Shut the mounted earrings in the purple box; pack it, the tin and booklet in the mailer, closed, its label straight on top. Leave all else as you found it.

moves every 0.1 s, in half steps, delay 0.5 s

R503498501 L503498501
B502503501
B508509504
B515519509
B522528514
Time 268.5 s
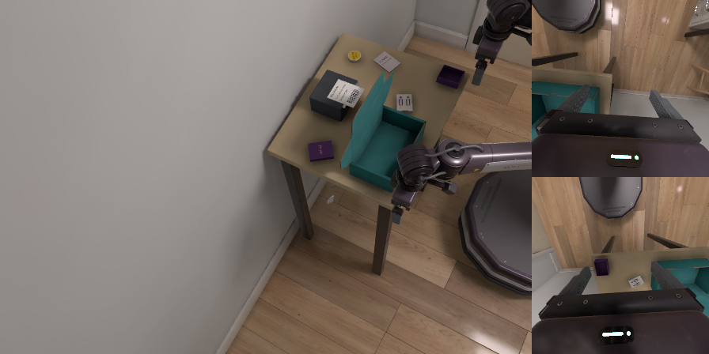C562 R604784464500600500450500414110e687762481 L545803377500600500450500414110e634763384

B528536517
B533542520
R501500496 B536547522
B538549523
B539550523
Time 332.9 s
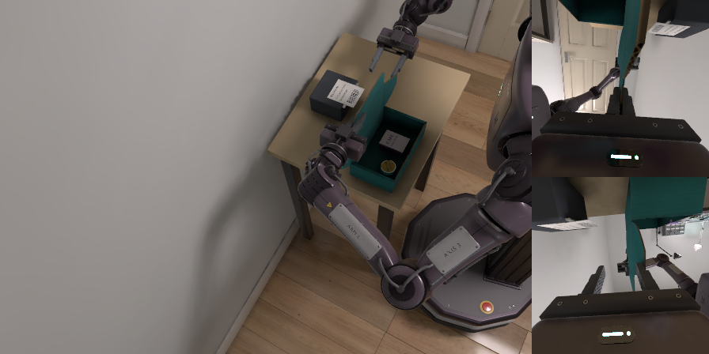C562 R540796473449517416586500448056e636727527 L521778432552518584415500552002e535761314

R469498449
R466498452500500500460
R469498455498500501460
R474498462500500500460
R483498480
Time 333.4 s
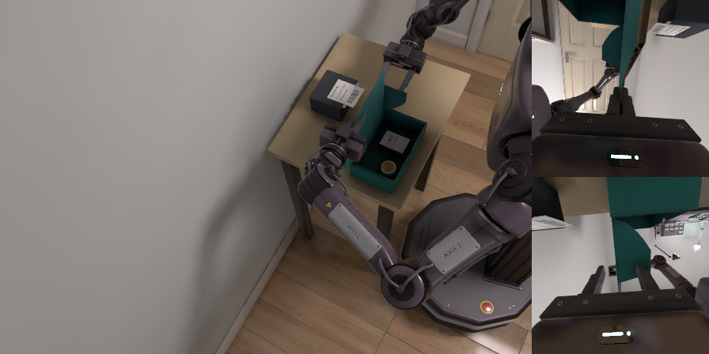C562 R541796459449517416586500449057e634728527 L521778431552518584415500553002e535761314

R496498493
R502498499500502500460
R503498501500500500473
hold
hold
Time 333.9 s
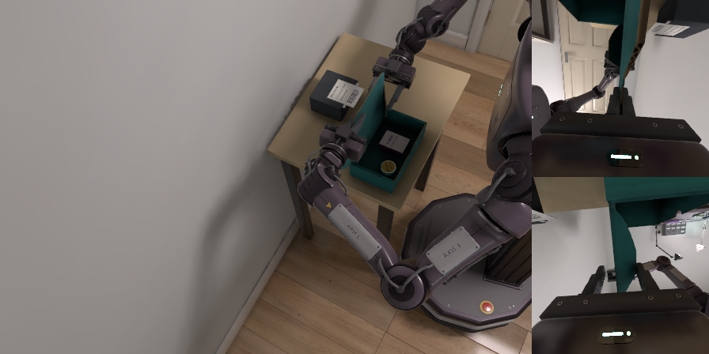C562 R533796449450517415586500449049e626731527 L521778431551518584415500552002e535761314

hold
hold
L501498497500498500512
hold
hold
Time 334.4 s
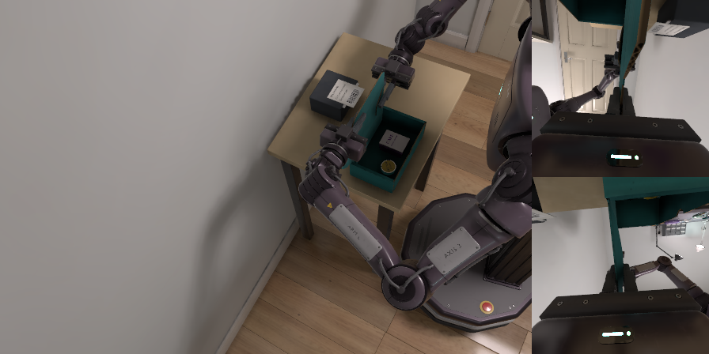C562 R533796449450517415586500449009e625731527 L521778432551518584415500552002e535761314

hold
hold
hold
L496500489500500500540
L487500473502500499540
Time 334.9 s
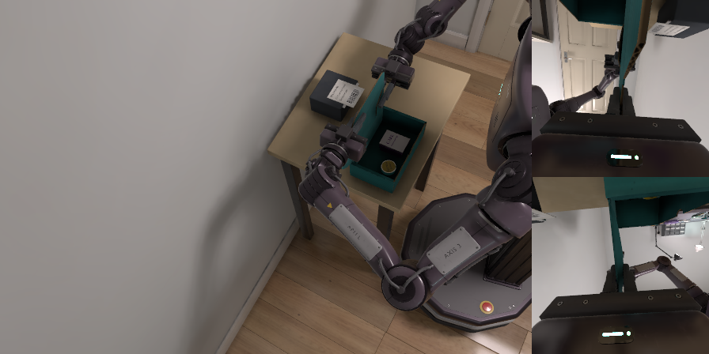C562 R533796449450517415586500449009e625731527 L521778432551518584414500552006e536761314

L474500451502500499528
L462500430
L448504432
L435514451
L426522471
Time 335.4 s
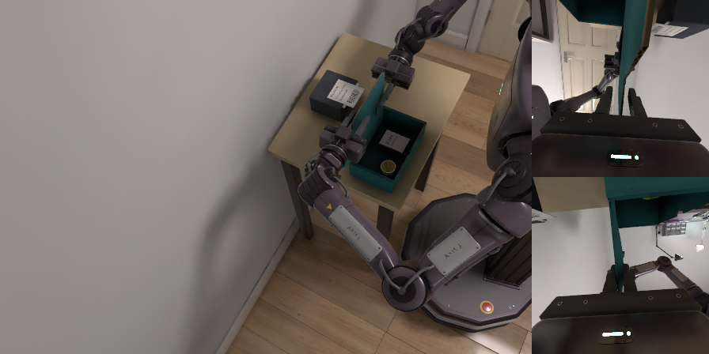C562 R533796449450517415586500449009e625731527 L519778429551517584414500551042e536761313

L424532486e448454554
L442546495e453458557
L470560497499500503500e472480551
L505556494e495506525
L534536489
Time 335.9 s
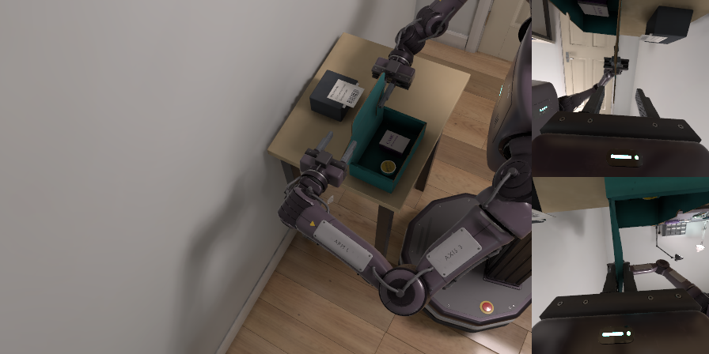C562 R533796448450517415586500449009e625731527 L505781415551517585414500551056e533754310

L552518486
L557504489
L558500499
L556500512
L551498524
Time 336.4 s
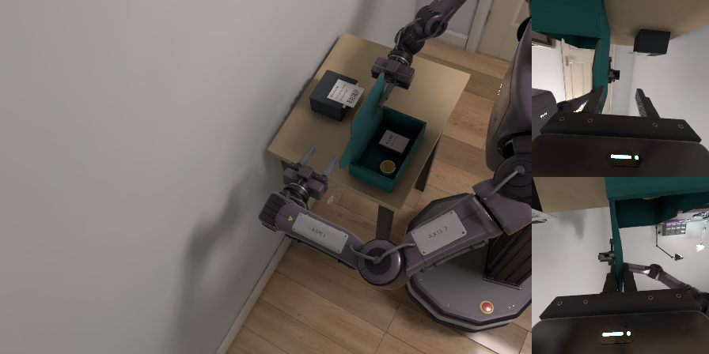C562 R532796449450517415586500449009e625731527 L498795413551517584414500552056e526750319

L545498536
L537498545
L531498553
L527498552500500500460
L521498548500498500460
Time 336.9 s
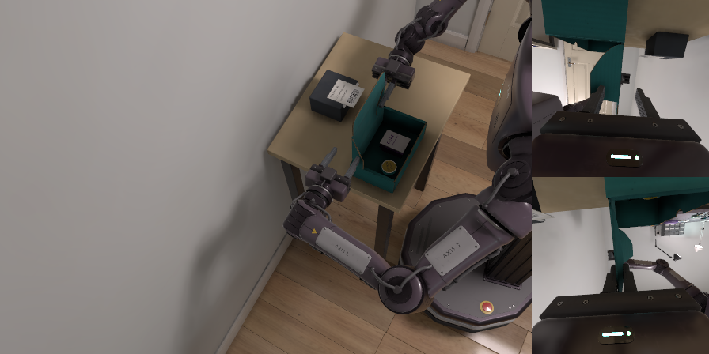C562 R533796449450517415586500450009e625731527 L512796414551518584414500552056e535756309

L515498535500498500460
hold
L503498501500500500460
R503500495500500500500 L501500497500500500470
hold
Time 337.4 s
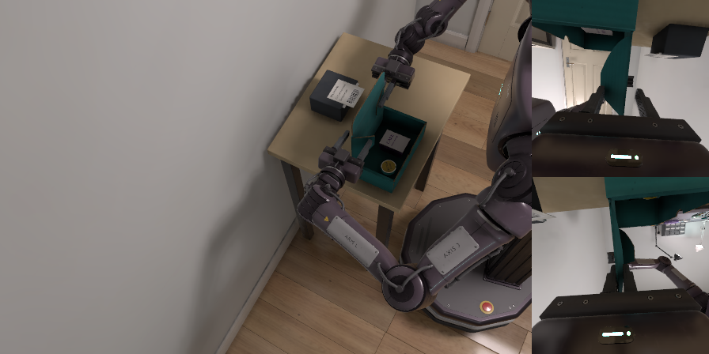C562 R533796449450517415586500449009e625731527 L520796427551518584414500552056e536762314

hold
hold
hold
hold
R507500496505502509500 L505500496505496509497
